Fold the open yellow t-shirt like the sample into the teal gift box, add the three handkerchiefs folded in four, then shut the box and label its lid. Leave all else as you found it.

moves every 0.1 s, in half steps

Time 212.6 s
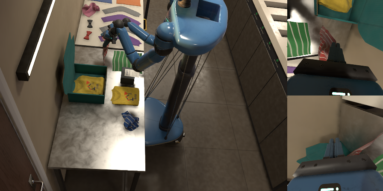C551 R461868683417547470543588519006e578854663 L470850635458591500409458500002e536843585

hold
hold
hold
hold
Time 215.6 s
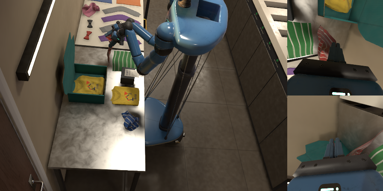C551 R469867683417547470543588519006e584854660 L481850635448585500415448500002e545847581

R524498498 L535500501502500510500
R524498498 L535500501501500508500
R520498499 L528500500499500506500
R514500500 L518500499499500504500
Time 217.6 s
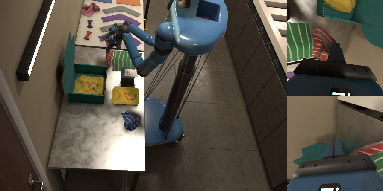C551 R463875684417547470543588519006e581854661 L475860635451587500413451500002e545848579

R474506500 L463510498499500494500
R474510502500502498500 L465512497501500494500
R474510504500504498500 L467516499
R474512502498504498500 L467518499499500496500
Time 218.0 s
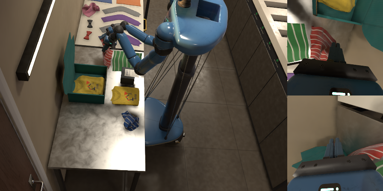C551 R457877684417548471544588518006e577853663 L467863635455589500411455500002e540847580

R474514502 L467520499499500496500
R476516502498502498500 L467520499499500496500
R478516499499502496500 L469522499
R478514499499502496500 L471522498502502498500
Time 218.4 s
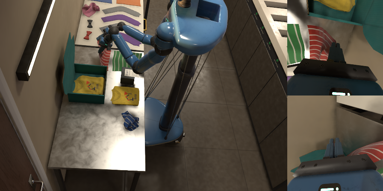C551 R451881684417549472546587516006e572852665 L460868635457590499410457500002e537845581

R480516501500502498500 L471522498
R480516501500502498500 L471522498500500498500
R480516501499502496500 L471524498
R480516501 L471526498500500498500
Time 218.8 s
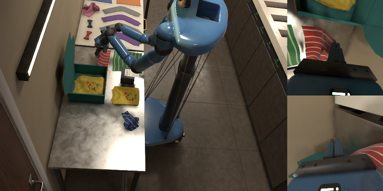C551 R446884685418550473548586515006e567851667 L454873634459591500409459500002e533844581

R482518501500502498500 L472526500
R482518499500502498500 L473526498
R482516501500502498500 L475528498502500498500
R482518501499502496500 L474528500
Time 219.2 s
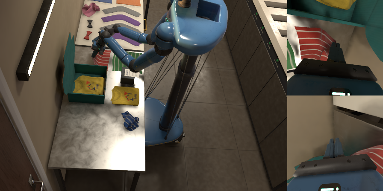C551 R442889684419552473550586514006e563850668 L448880634460592500408460500002e530842582

R482518501499502496500 L474528500
R480518501499502496500 L473528498
R482518501499504496500 L473528498
R482518501499504496500 L476526500500500500500
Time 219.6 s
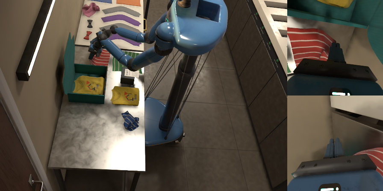C551 R438893685420554475552584513006e559848669 L442886634460592500408460500002e527840583

R482520501499502496500 L475528498
R482518501499502496500 L475528498
R482518501499504494500 L476528500
R480518501499504494500 L476528500
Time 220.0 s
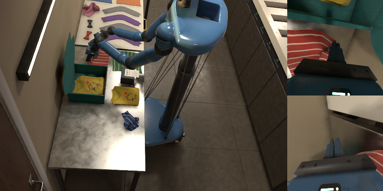C551 R434897685421557476556582511006e553845671 L436893633461592500408461500002e523838584

R482520501499504496500 L476528500
R482520501499502496500 L476528500
R482518501499502496500 L478530499
R482518501499504496500 L478530499
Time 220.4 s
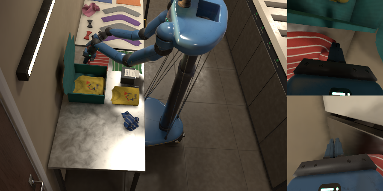C551 R429902685422559477558581509006e547842672 L431900633461592500408461500002e518834586

R482520501499504494500 L478530499
R484520500 L478528499
R488516500499502496500 L482524499
R492510499 L488516500
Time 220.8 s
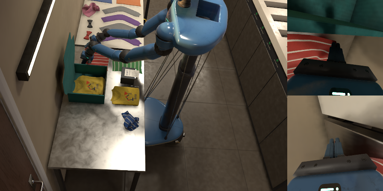C551 R426906685424561478561579507006e540837674 L426906633461592500408461500002e512828589

R494502501 L494506501
hold
hold
R502500500
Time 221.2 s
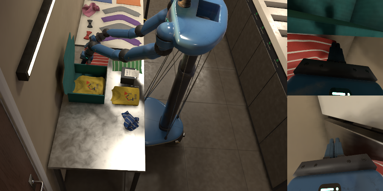C551 R426906685424561478561579507006e539836674 L426906633460592500408460500002e511826590

hold
hold
hold
hold
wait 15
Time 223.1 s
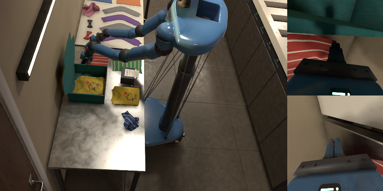C551 R426906685424561478561579507006e539836674 L426906633460592500408460500002e511826590

hold
hold
hold
hold
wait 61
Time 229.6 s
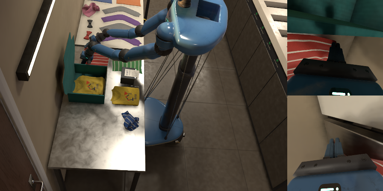C551 R426906685424561478561579507006e539836674 L426906633460592500408460500002e511826590

hold
hold
hold
hold
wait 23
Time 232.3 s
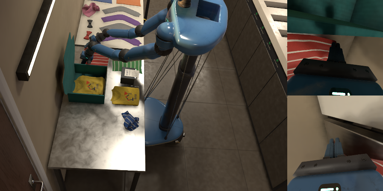C551 R426906685424561478561579507006e539836674 L426906633460592500408460500002e511826590

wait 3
R500498502500500500518 L500500498500500500522
R498498502 L498500498
R497498505 L494500499
L492500501
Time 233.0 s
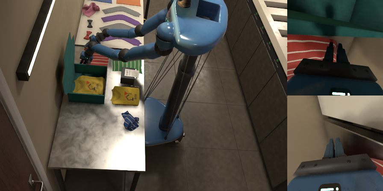C551 R425906686424561478561579507015e538836674 L425906633460592500408460500023e510825590

R499498504 L494500501
L496500501
R500498502
hold
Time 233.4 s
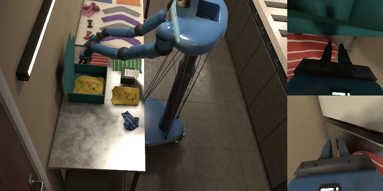C551 R425906686424561478561579507024e538835675 L424906633460592500408460500024e508823591

hold
hold
hold
hold
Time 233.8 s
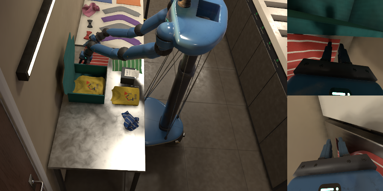C551 R425906686424561478561579507024e538835675 L424906633460592500408460500024e508824591

R500496516500502498500 L502488500500500498500
R501492532 L504476499
R501488546502502498500 L508464499500500498500
R504484554501504496500 L512460498499500496500
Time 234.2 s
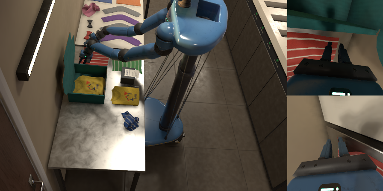C551 R425904693425562480562578507024e537834678 L425902633462592500408462500024e511827589

R505478544501506494500 L514466498499500494500
R504480528502504490500 L516476498499500494500
R507478509503504481500 L516482498501500492500
R512472498504504475500 L518488499500500490500
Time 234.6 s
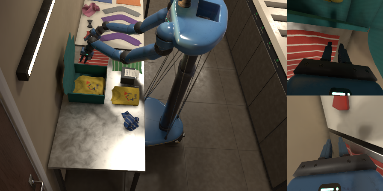C551 R426900699430569483569572506024e537834679 L428896633466594500406466500024e513829588

R517470493504506471500 L522492499500500488500
R519468493504506471500 L526494498500500488500
R523470492506506471500 L528494498500500488500
R525472490506504471500 L528496498500500488500
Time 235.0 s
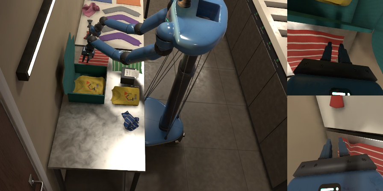C551 R431893698445583489583555505024e537834676 L433894633475597500403475500024e513830587

R526478486506504471500 L526496500500500488500
R526486484503506469500 L524498498500500488500
R527498482503506469500 L524502500500502488500
R529506479506504471500 L524504498498502488500
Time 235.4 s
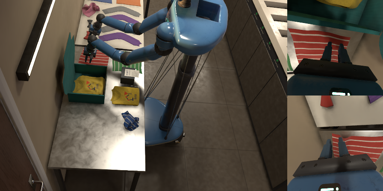C551 R437890695465593494594535502024e533832674 L439894632484599500401484501024e514831587

R530512473506504471500 L524508500500502486500
R532518469504506471500 L524510500500502486500
R533524464503506469500 L522514499500502486500
R535528464504504471500 L522516501500500488500
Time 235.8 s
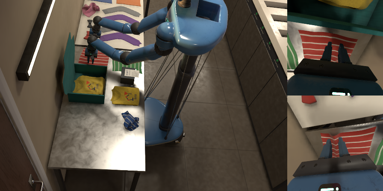C551 R444894688487599498599513499024e529829671 L444896633494600500400494502024e513830587

R529526467505502477500 L518514499500500490500
R520520475503502483500 L514510500499502492500
R512510488501502492500 L508504499
hold
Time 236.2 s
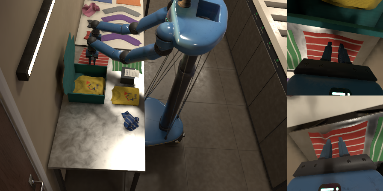C551 R448899683499600501600501497024e526827668 L447899632500600500400500503024e512829588

hold
hold
R500504498500500500520 L500504500500500500520
R500508498 L500510500
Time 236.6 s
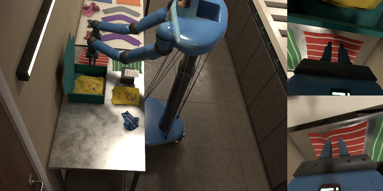C551 R449899683499600500600501497024e526827668 L447899633500600500400500503024e512829588

R500514500 L502514500
R500518502 L502518500500498500500
R500520502500498500500 L502520500
R500520502 L502520500
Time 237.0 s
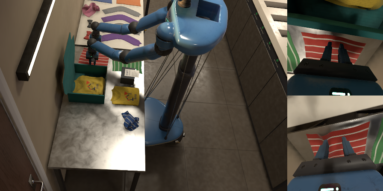C551 R448903683499600500600501498044e525826668 L447903632500600499400500502024e512828588

R500520500 L502520500
R500520500 L502520500
R500520500 L502520500
R500520500 L502520500
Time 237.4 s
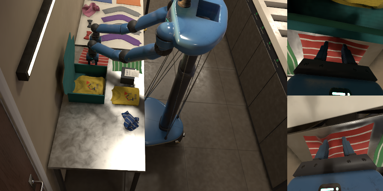C551 R448908683500600501600500498044e523823669 L448908632500600499400500502044e511827589

R500520500 L500520500
R500518500 L500518500
R500514500 L500514500
R500510500 L500510500
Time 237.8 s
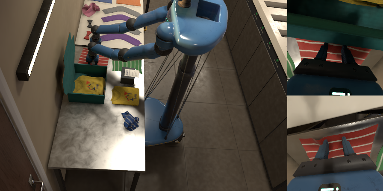C551 R448912683500600500600500498044e520819669 L448912632500600499400500502044e509825590

L500506500
R502502500
hold
L500502498500498500500
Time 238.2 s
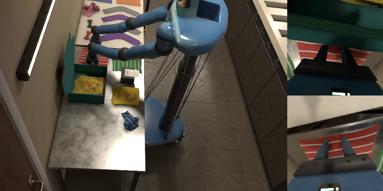C551 R448912683499600501600501498044e519818670 L448912632500600500400500502044e509824590

hold
hold
R500502500500500500497 L500502500500500500497
hold
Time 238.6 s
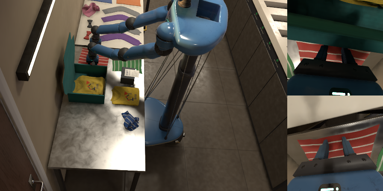C551 R448912683500600501600500498044e519818670 L448912632500600500400500501044e509824590

hold
R500502500500500500497
R500502500500500500497 L500502500500500500497
hold
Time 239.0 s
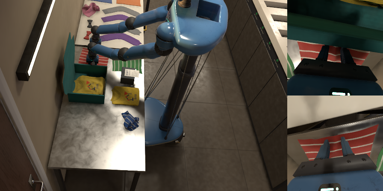C551 R448912683500600501600500498038e518817670 L448912632500600500400500501038e509824590

R500502500500500500497 L500502500500500500497
hold
R500502500500500500497 L500502500500500500497
hold
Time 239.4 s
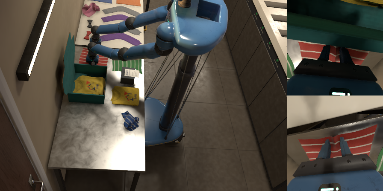C551 R448912683500600501600500498032e518817670 L448912632500600500400500501032e509824590

R500502500500500500497 L502502500500500500497
hold
R502502500500500500497 L500502500500502500497
hold
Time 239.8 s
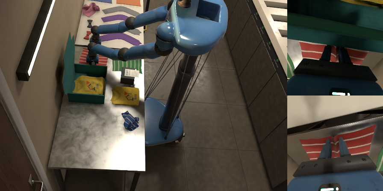C551 R448912683500600501600500498026e518817670 L448912632500600500400500501026e509824590

R502502500500500500497 L500502498500500500497
R500502500
R500502500500500500497 L500502500500500500497
hold
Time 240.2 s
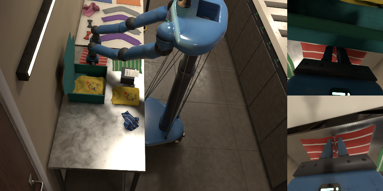C551 R448912683500600501600500498021e519818670 L448912632500600500400500501021e509824590

R500502500500500500497 L500502500500500500497
hold
R500502500498500500497 L500502500500500500497
hold
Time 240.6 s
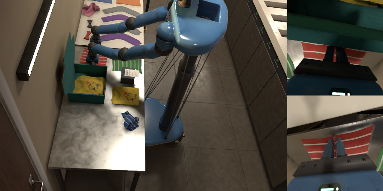C551 R448912683500600500600500498015e519818670 L448912632500600500400500501015e509824590

R500502500500500500497 L500502500500500500497
hold
R500502500500500500497 L500502500500500500497
hold
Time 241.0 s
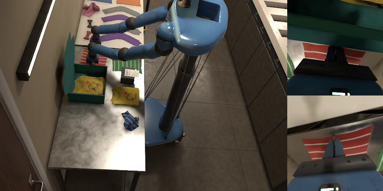C551 R448912683500600501600500498009e519818670 L448912632500600500400500501009e509824590

R500502500500500500497 L500502500500500500497
hold
R500502500500498500497 L500502500500500500497
hold
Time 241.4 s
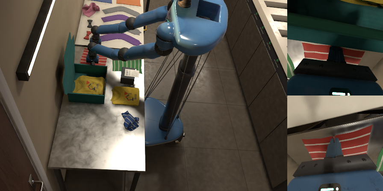C551 R448912683500600501600500499002e519818670 L448912632500600500400500501002e509824590

R500502500500500500500
R500502500500500500506 L500502500500500500506
hold
hold
hold
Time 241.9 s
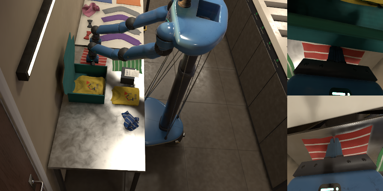C551 R448912683499600501600501499002e519818670 L448912632500600500400500501002e509824590

hold
hold
R500494500500500500492 L500494500500500500492
R500482500 L500484500
R500468500 L502470500
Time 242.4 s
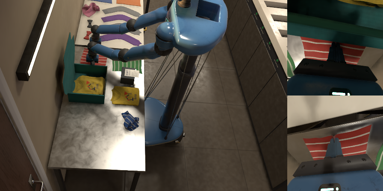C551 R448910684499600501600501499002e521821669 L448910633500600500400500501002e510826589

R502460500 L504460497
R502456500 L502454500
R502456500 L500456500
R500456500 L500456500
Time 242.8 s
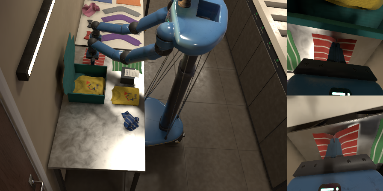C551 R449900683499600501600501499002e526826668 L448900632499600500400499501002e513829587

R500458500 L500458500500500500500
R500452500498500502500 L500452500500500502500
R502448500499500504500 L500448500501500504500
R502450500501500504500 L502450500501500506500
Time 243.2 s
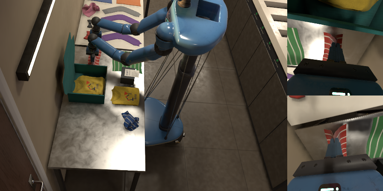C551 R448890684497600500600503499002e529829668 L448890632497600500400497501002e515831586

R500454498501500504500 L502456500499498504500
R500470498499494504500 L500468500499494504500
R498484498499488504500 L500482500499490506500
R489492496499482506500 L504492497499480506500
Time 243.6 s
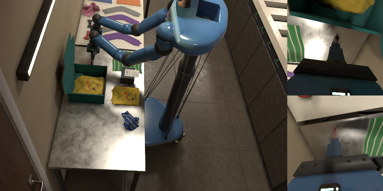C551 R448884683494600500600506505002e530831668 L448884632493600499400493495002e516833586

R482494491499474506500 L505496495499472506500
R475496484499470506500 L507498493499470506500
R467496481499470508500 L509496493499470506500
R460496476499470506500 L513496492499470506500
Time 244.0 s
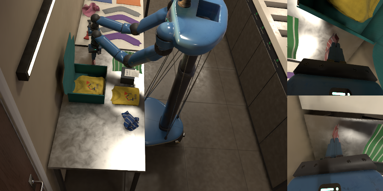C551 R442883679489599497596511527002e528828667 L450883631489599496405488473002e519835585

R455496473499470506500 L515498490497470505500
R449498472497470507500 L514500488497470507500
R447498470497470507500 L515498490499472506500
R455496473499476506500 L515498490499476504500
